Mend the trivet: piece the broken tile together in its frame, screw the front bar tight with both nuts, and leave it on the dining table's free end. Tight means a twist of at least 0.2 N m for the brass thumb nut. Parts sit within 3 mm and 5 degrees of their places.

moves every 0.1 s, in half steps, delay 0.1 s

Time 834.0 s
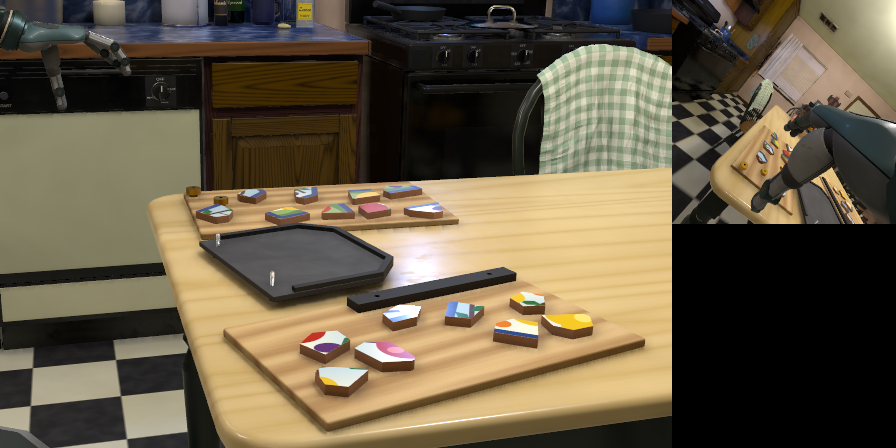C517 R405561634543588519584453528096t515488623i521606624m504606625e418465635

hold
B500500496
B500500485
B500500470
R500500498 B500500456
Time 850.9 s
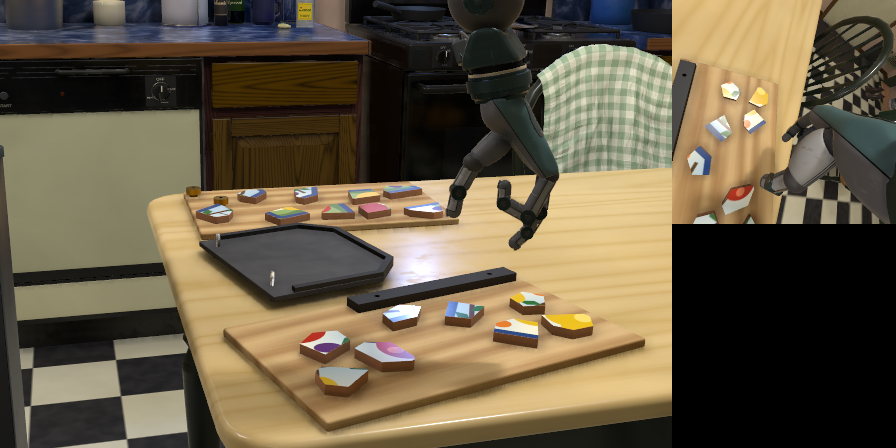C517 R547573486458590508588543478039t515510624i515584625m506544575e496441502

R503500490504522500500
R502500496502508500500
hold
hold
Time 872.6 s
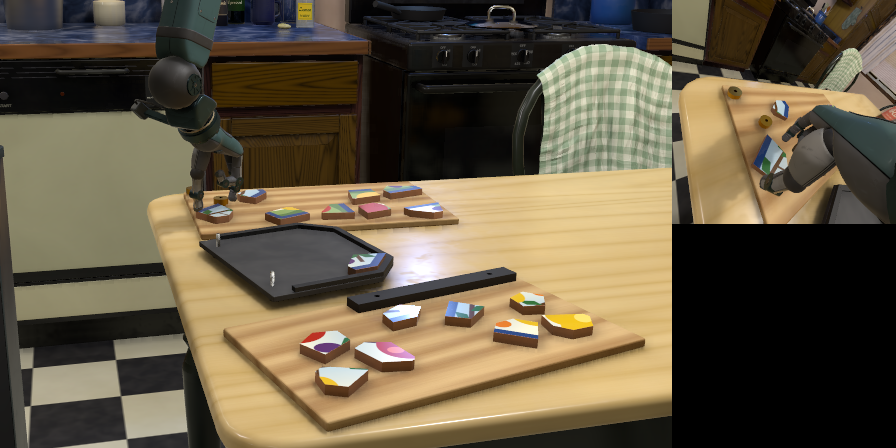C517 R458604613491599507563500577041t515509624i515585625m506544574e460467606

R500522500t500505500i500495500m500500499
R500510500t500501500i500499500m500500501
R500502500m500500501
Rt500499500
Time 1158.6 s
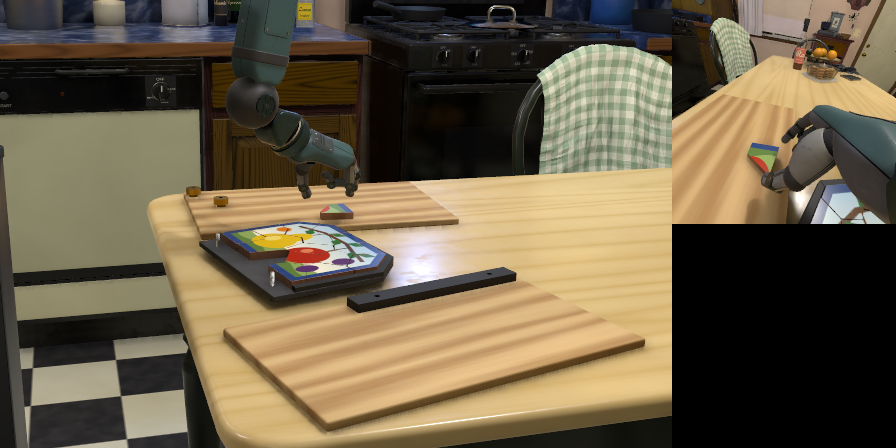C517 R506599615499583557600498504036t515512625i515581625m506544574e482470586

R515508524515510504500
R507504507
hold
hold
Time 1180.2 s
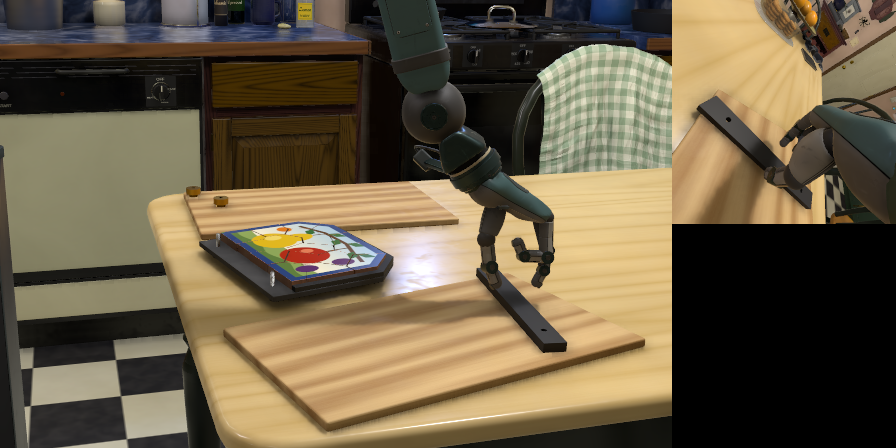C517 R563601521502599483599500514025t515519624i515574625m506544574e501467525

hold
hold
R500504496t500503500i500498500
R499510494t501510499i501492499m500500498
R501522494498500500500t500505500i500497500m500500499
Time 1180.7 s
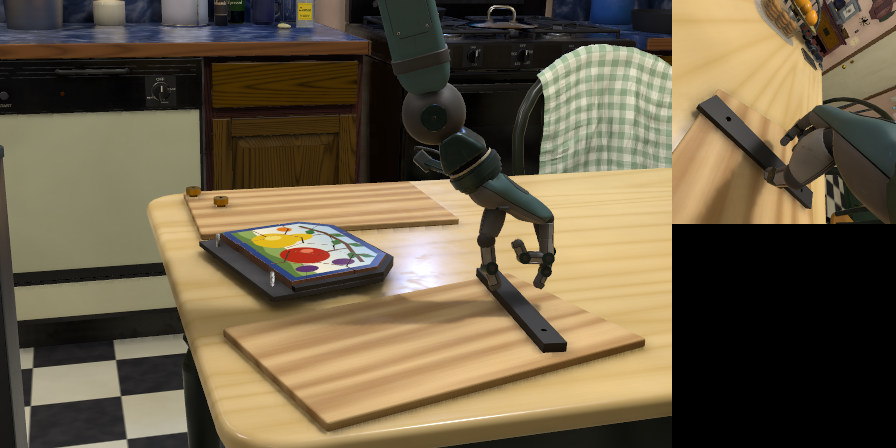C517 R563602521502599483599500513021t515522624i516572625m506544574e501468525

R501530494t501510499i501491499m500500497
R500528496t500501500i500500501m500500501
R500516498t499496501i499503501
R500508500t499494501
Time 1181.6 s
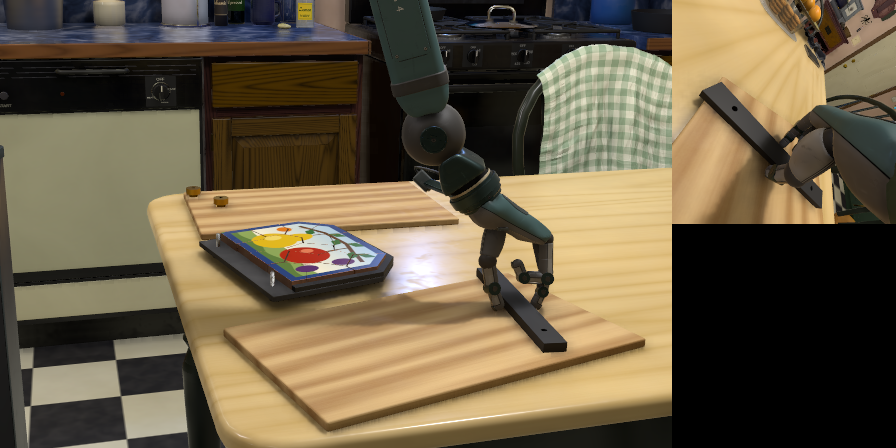C517 R563607520502598482599500514017t515525625i515570626m506544574e500474525

Rt500501500i500494500
Rt501505499i501495499
Rt501513496i502487496m500500498
Rt502522493i503481493m500500497
Rt502523492i503479492m500500497
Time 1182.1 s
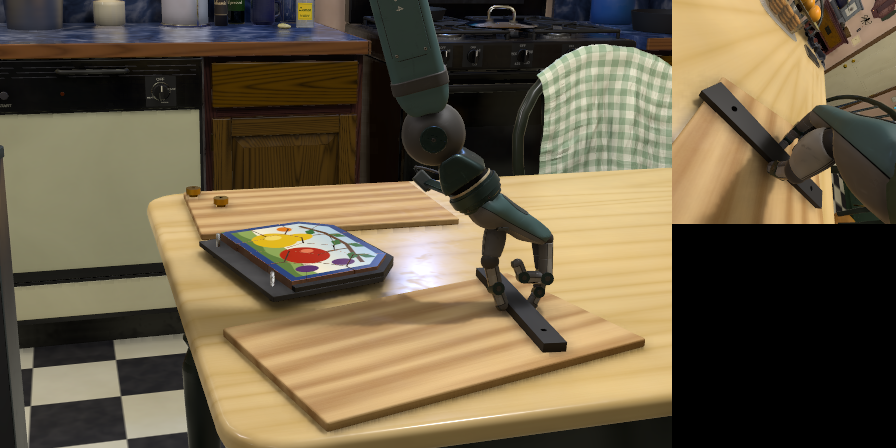C517 R563607520502598482599500514011t515529624i515566625m506544572e500474525

Ri503479493m500500497
Rm500500497
Rm500500497
Rm500500497
hold
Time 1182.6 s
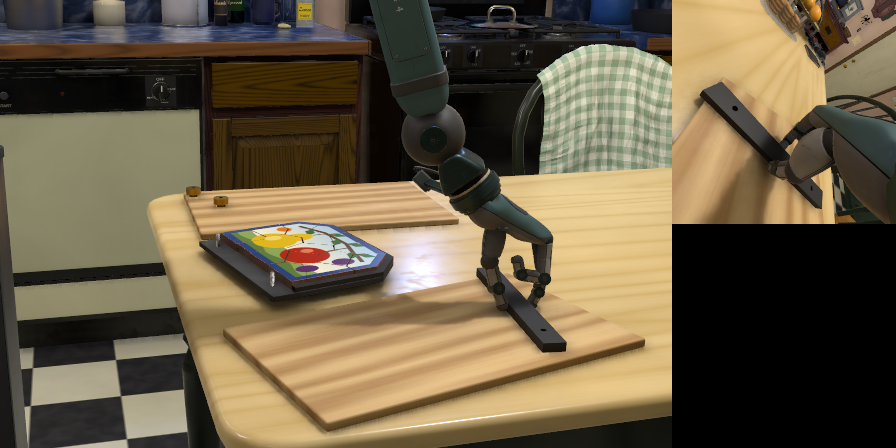C517 R563607520502598482599500514011t515529624i515566625m507544568e500474525

R500498500m500500497
R500492500
R500480500i504478493m500500497
R500456500
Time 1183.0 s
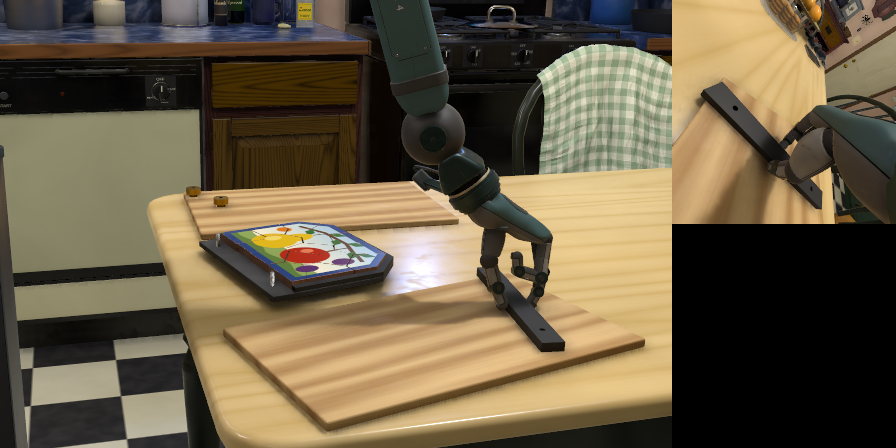C517 R563606520502598482599501514011t515529624i515566625m507544564e500472525

R494438503
R473442509500498500500
R450460518
R421478529500496500500
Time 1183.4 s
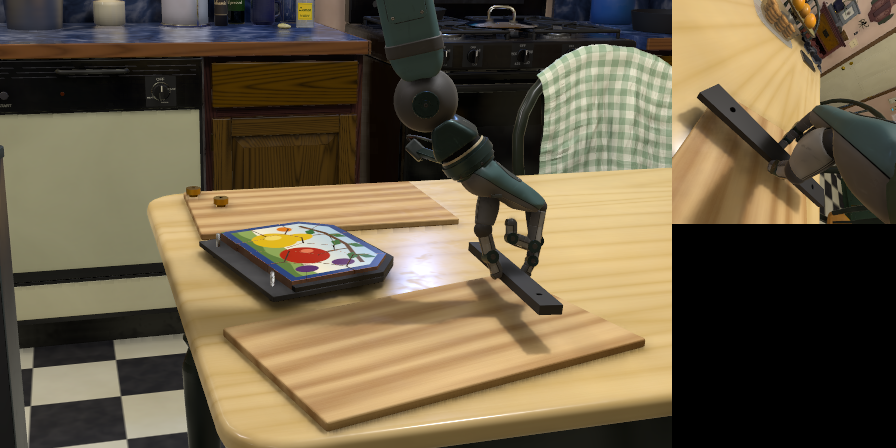C517 R558596522503598482599500515011t515529624i516566626m507544563e501459526

R396490540500494500500
R380496544500492500500
R376498546500492502500
R372500547502492502500
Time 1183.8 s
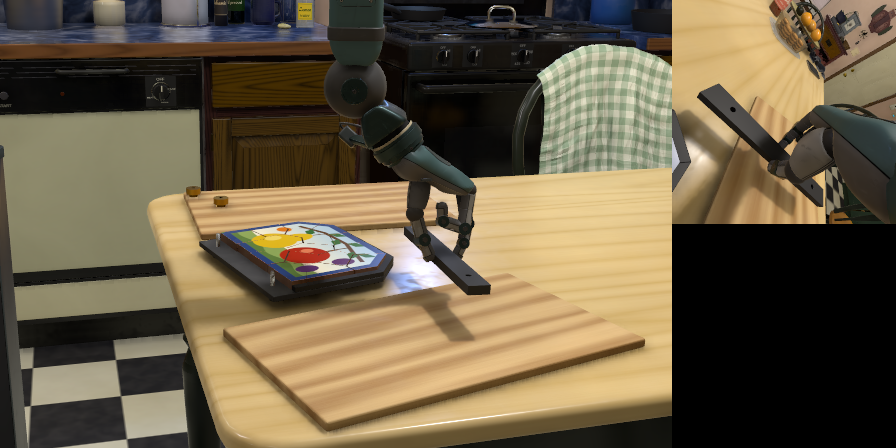C517 R534595531504598483598500520011t515529624i516566626m507544563e501454530

R373498549502490502500
R373498549500486502500
R374498546500484500500
R372500547500482500500
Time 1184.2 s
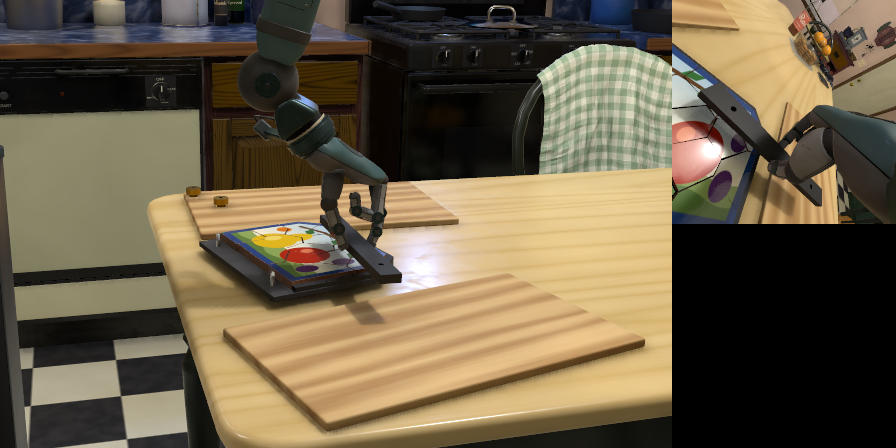C517 R506595540505598484596500529011t515529624i516566626m507544563e501457539

R375500548502480502500
R382502546502480502500
R396506540502480502500
R421510529500482502500
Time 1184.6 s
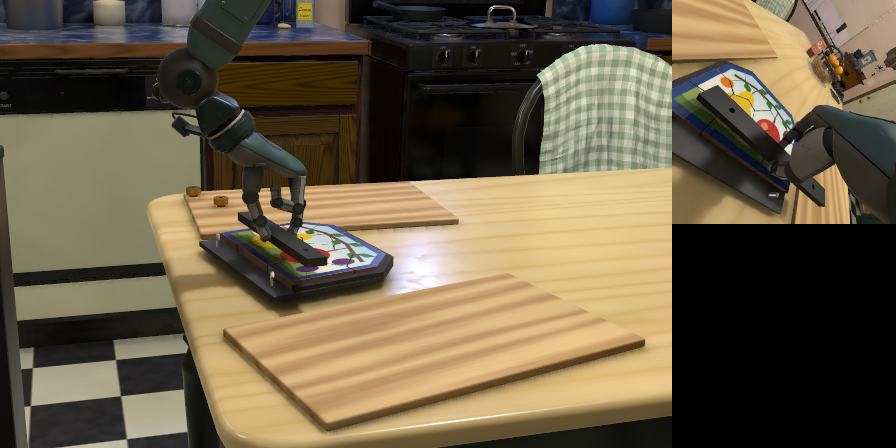C517 R482596550507599485590500543011t515529624i516566626m507544563e499468552

R448510520500486500500
R475506511
hold
R498498502500500502500
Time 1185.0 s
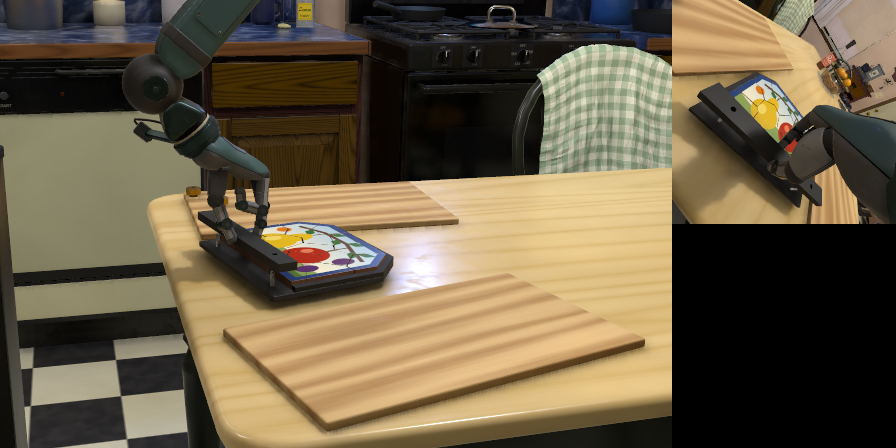C517 R475597552508599486587500548011t515529624i516566626m507544563e497473557

Rt503521493i502478492m500501499
hold
hold
hold
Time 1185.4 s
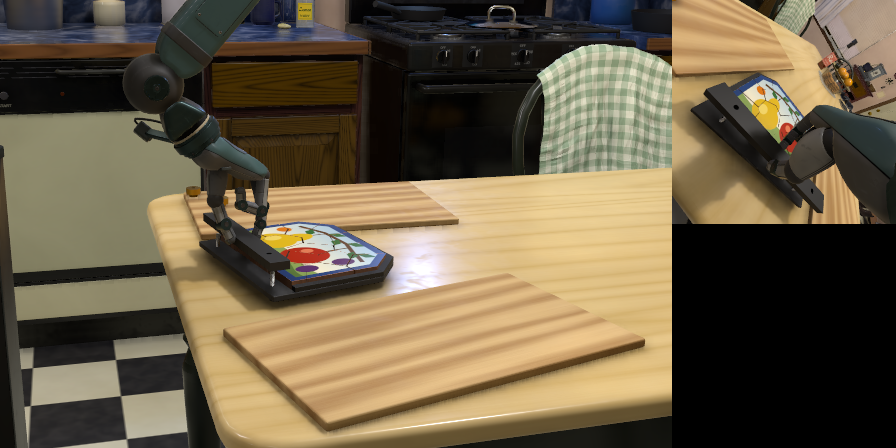C517 R475598552507599486587500549011t517529624i515566625m507545562e497473557

R500498500
R500500500502502500500
R500502500502504500500
R500504500502504502500
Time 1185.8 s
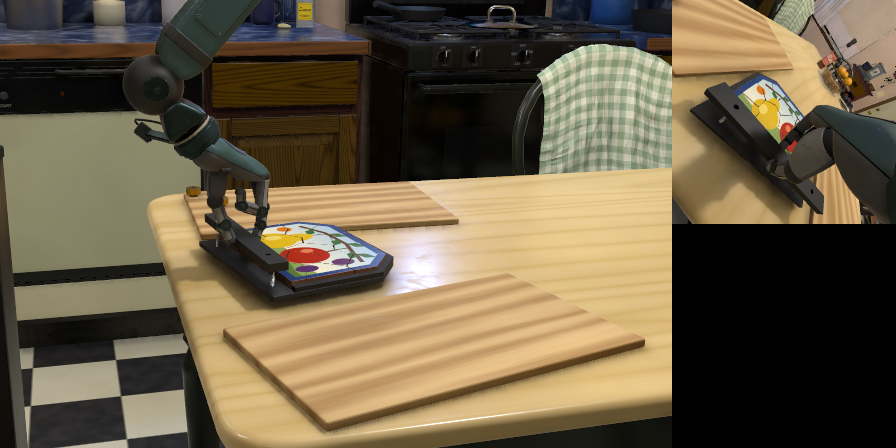C517 R475598552507599487588500547011t517529624i515566625m507545562e497474557

R498504500502504502500
R498502500
Rt500522493i504478492
R500498500
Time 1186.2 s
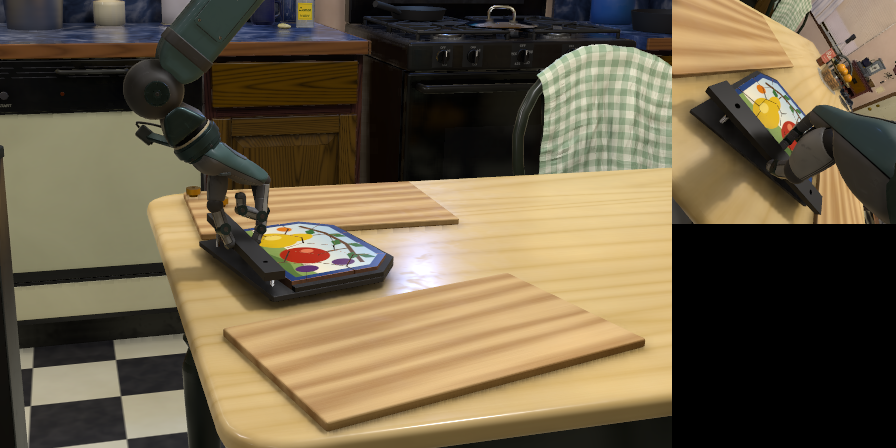C517 R474599552506599488589500546011t517529624i515566625m507545562e497474557

hold
hold
hold
hold
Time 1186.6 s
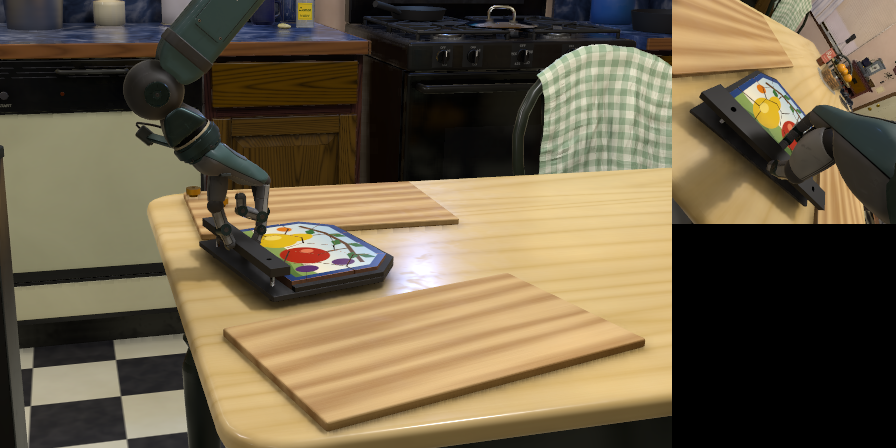C517 R475599552506599488589500546012t516529624i515566625m507545562e497475557

R500496500498496498500
R498496500496492496500
R498494500493488495500
R498494500494490497500
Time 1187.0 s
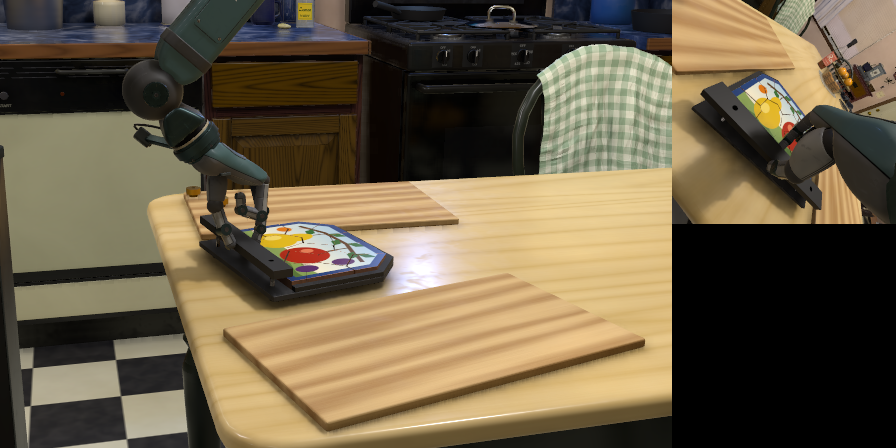C517 R474599552509598485586500550012t516529624i515566625m507545562e496475558

R498496500496492498500
R500496500498496498500
hold
hold
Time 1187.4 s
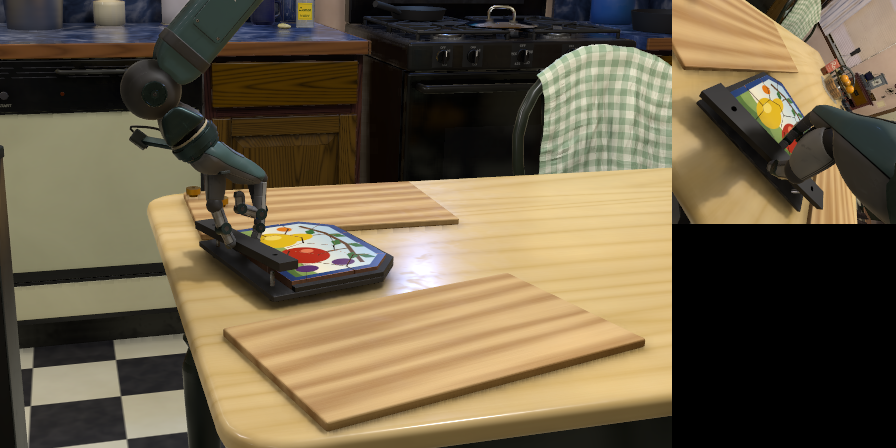C517 R475599552511598483584500553012t516529624i515566625m507545562e496475558

hold
hold
hold
R498498500500502500500
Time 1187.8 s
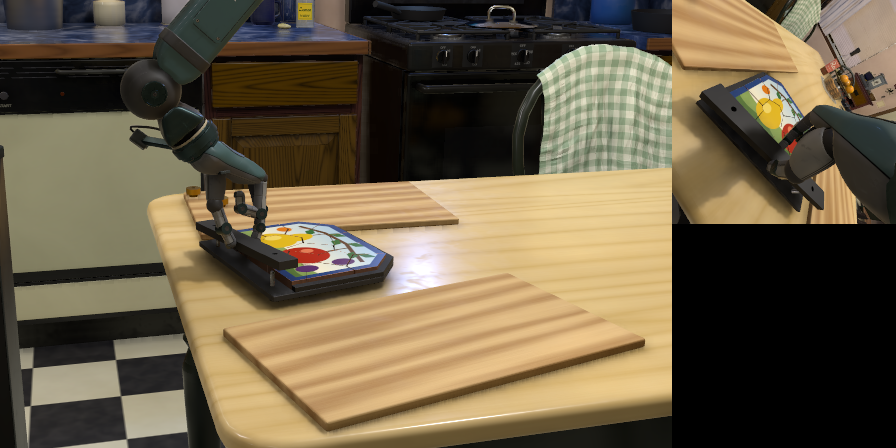C517 R475599552511598483585500553012t515529624i515566625m507545562e496475558

R500498500502504502500
R500498500504508504500
hold
R500498498502504502500
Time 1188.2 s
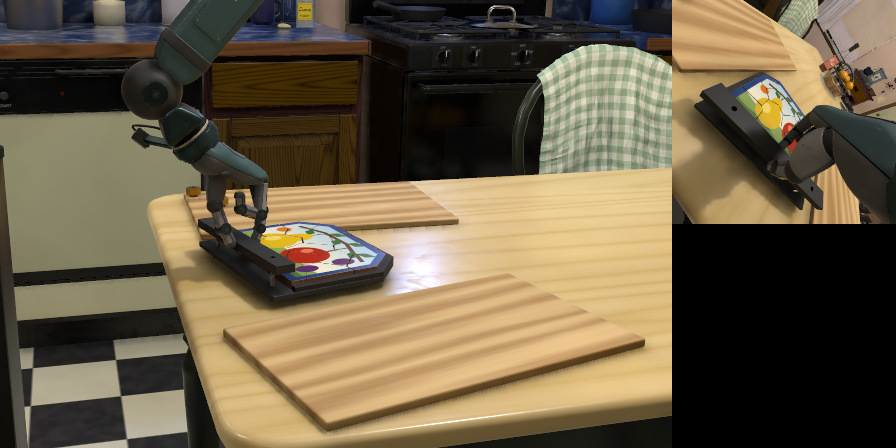C517 R474599552509599485587500550012t516529624i515566625m507545562e496475558

hold
hold
hold
hold
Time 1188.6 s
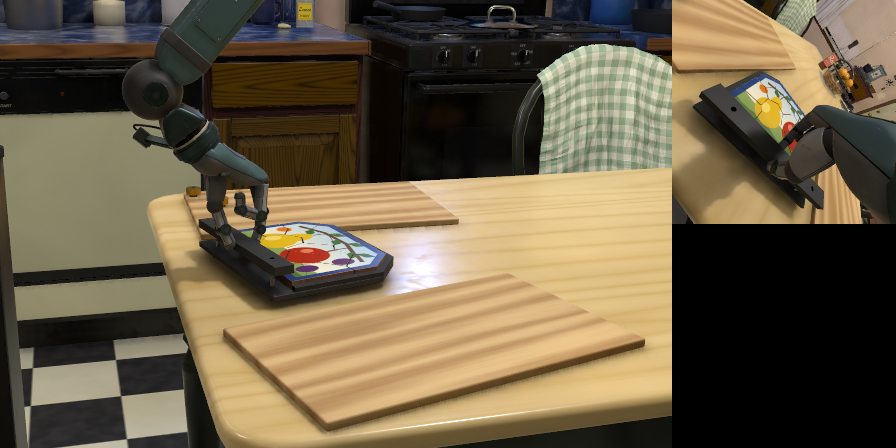C517 R474599552508599485587500549012t515529624i515566625m507545562e496475557

hold
hold
R500496500
hold
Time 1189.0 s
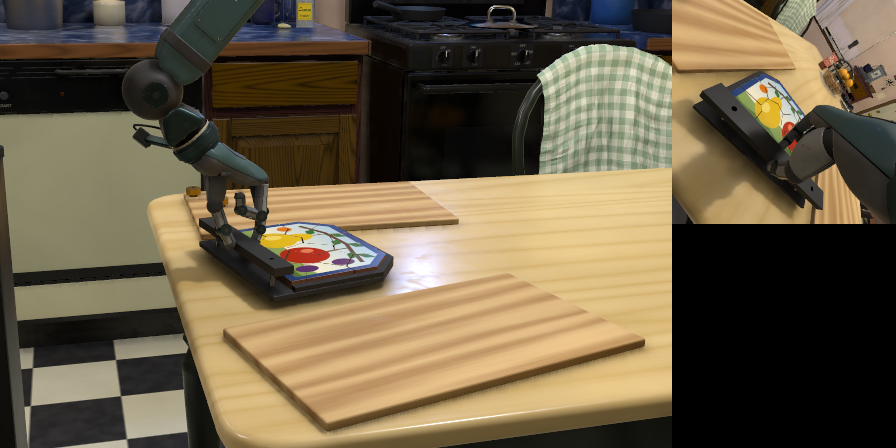C517 R474599552508599485587500549012t515529624i515566625m507545562e496475557

hold
hold
R500500500
R500504500
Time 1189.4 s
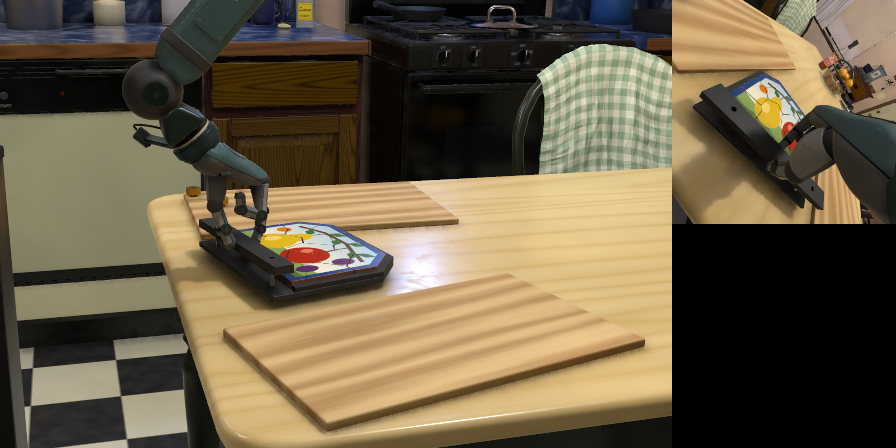C517 R475600552508599485587500549012t515529624i515566625m507545562e496475557

R500506500
R500508500
R500508500
R498506500
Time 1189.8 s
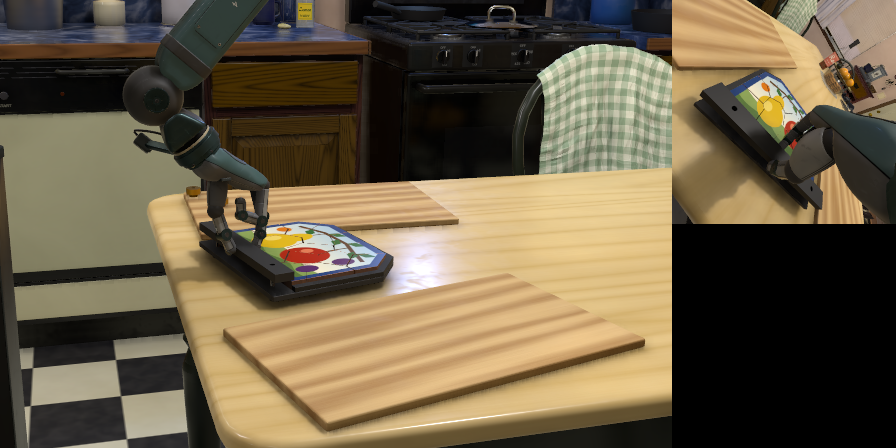C517 R475602552508599485587500549012t515529624i515566625m507545562e496477557

R498502500
hold
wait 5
R500500500t500516495i502483494
Rt500506499i501494499
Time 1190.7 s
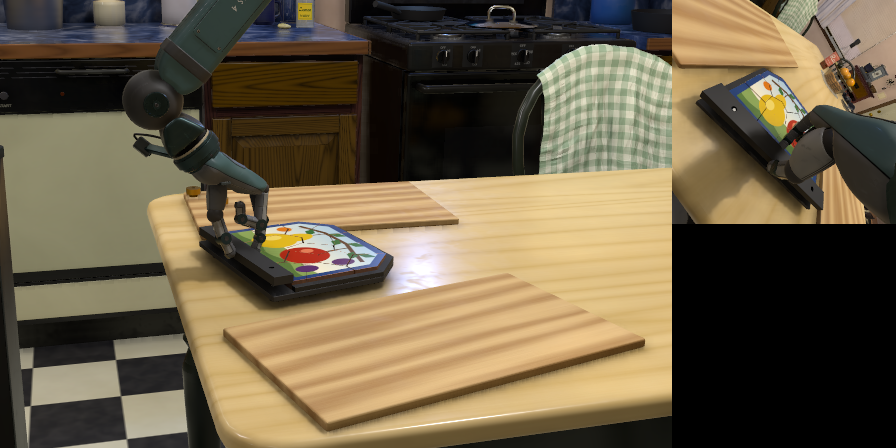C517 R474603552508599486587500549012t515529624i515566625m507545562e496478557

Rt500499500i500501500
Rt500497500i500503500
Rt500495500i500505500
Rt500493500m500499505
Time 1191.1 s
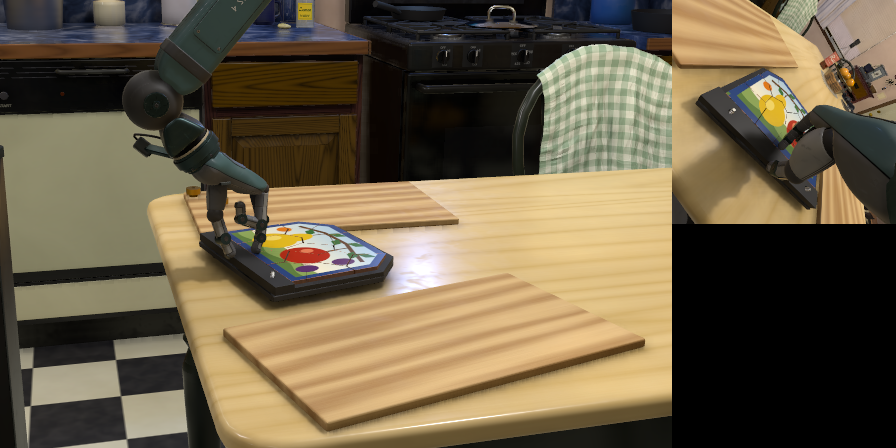C517 R474603552508599486587500549015t515527625i515568625m507545562e496478557

Ri500503500m500498507
Rt500498500m500499509
Ri500501500
Rm500500504
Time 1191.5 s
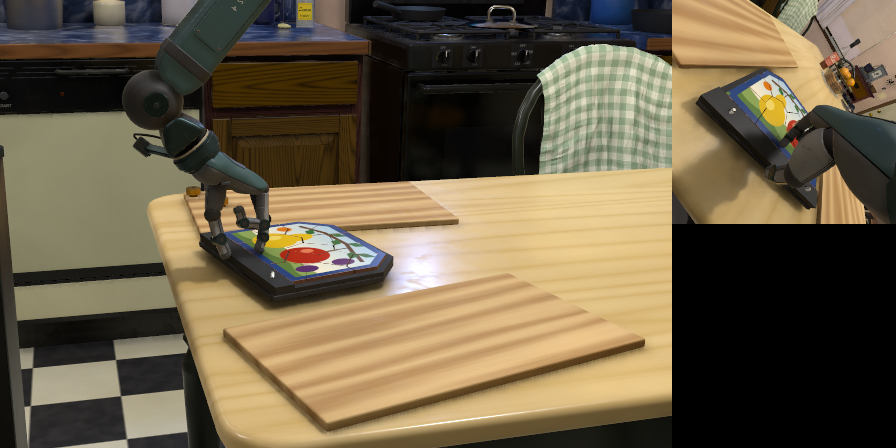C517 R474603552508599486587500549021t515521625i515572625m507543571e496478557

hold
Rm500500502
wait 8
R500492500
R500480500
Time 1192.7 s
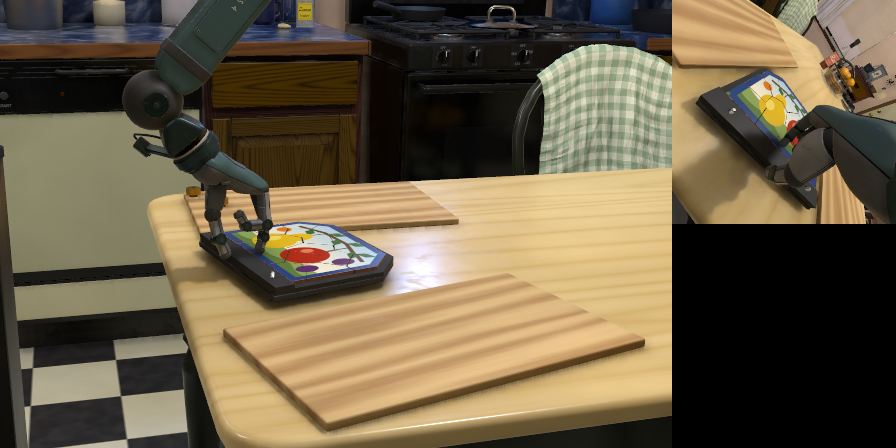C517 R474602552508599486587500549021t515521625i515572625m507543574e496477557

R499464506500498500500
R496454515502496500500t500499500
R491464541504486502500
R486482568504476504500
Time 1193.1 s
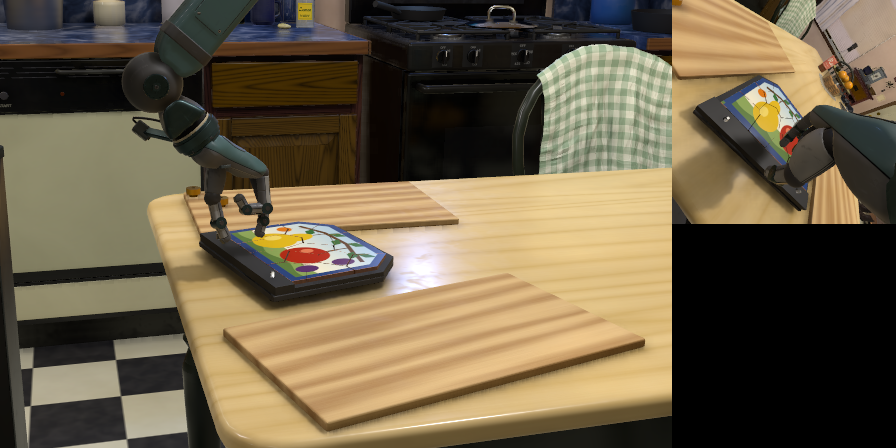C517 R474595555509599487586499552022t515521625i515572625m507543574e495470563

R479494597505466506500
R475498620507460505500
R472500630507460505500
R471500634505462506500
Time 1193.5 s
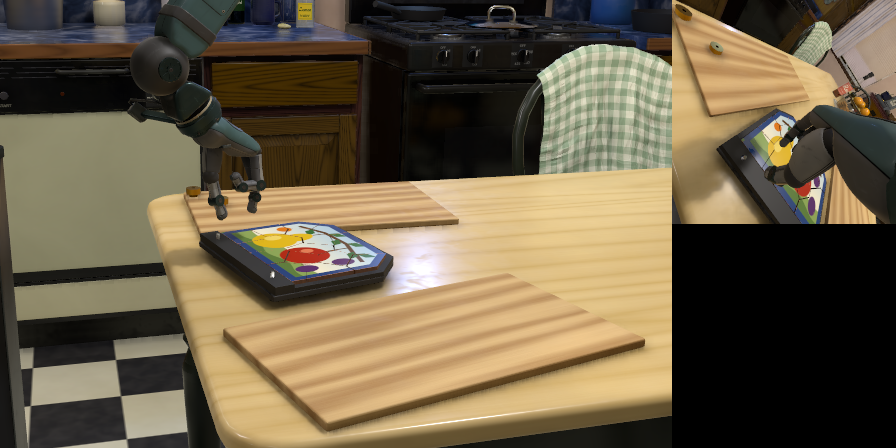C517 R470593576508599492570500572022t515521625i515572625m507543574e482463587

R469500636505466506500
R469500636505472506500
R469500634505476507500
R468504630505480507500
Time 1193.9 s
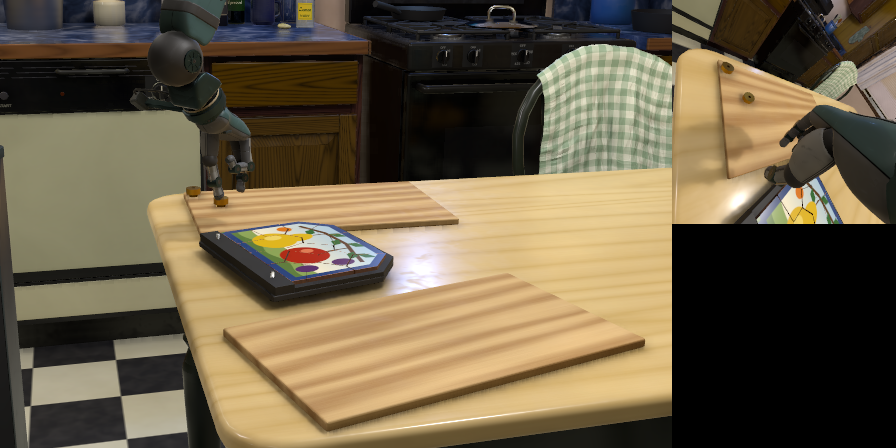C517 R464594605505600497551500586022t515521625i515572625m507543574e463456604

R473514618505486506500
R477524597505490506500
R483524564
R490516535502498504500
